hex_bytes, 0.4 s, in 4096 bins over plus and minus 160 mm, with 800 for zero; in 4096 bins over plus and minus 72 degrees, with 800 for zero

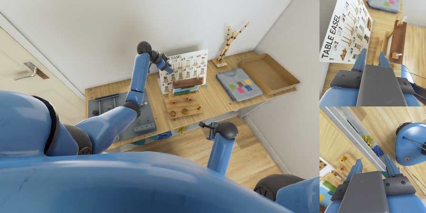R 309 704 205, 8 97 24, -22 25 -94, 66. L 66 542 580, 65 74 19, 28 0 -96, 40. Base. Camera 1593, 0 88 48, 100 0 0

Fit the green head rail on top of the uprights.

8008008008008008004B338A7B86A081F7E07ED920800800800
